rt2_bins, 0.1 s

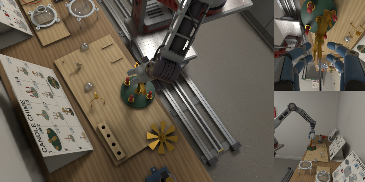R 509 -480 188, -45 -6 -89, 13 -99 0, 38, tips 18 -27 147, 18 27 147, -18 27 147, -18 -26 147. Base. Camera 928 -747 1143, -34 22 -92, 39 92 7

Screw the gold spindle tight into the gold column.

0 128 128 128 127 133 134 178 128 128 128 128 128 128 128 128 128 128 128 128 128 128 128
